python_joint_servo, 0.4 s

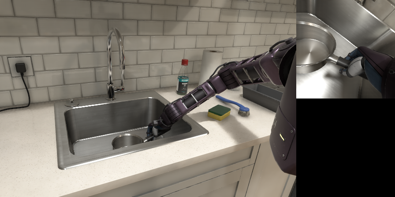R joints 47 62 -88 86 22 -42 108, 488 -367 47, 10 16 -98, 76 -65 -3, 11, tips 12 27 105, 18 51 106, 3 51 105, -11 51 102, -23 54 92. Torso joints 729. Camera 238 386 581, 31 -87 -38, -93 -35 3
arm.servo_j([0.827, 1.077, -1.529, 1.496, 0.391, -0.740, 1.876])
arm.gripper.move(0.011)
arm.move_thumb(0.012, 0.027, 0.105)
arm.move_index(0.018, 0.051, 0.106)
arm.move_middle(0.003, 0.051, 0.105)
arm.move_ring(-0.011, 0.051, 0.102)
arm.move_little(-0.023, 0.054, 0.092)
torso.move(0.729)

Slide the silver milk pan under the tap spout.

arm.servo_j([0.900, 1.032, -1.566, 1.305, 0.560, -0.591, 1.656])
arm.gripper.move(0.005)
arm.move_thumb(0.013, 0.029, 0.105)
arm.move_index(0.017, 0.048, 0.106)
arm.move_middle(0.003, 0.049, 0.105)
arm.move_ring(-0.011, 0.048, 0.102)
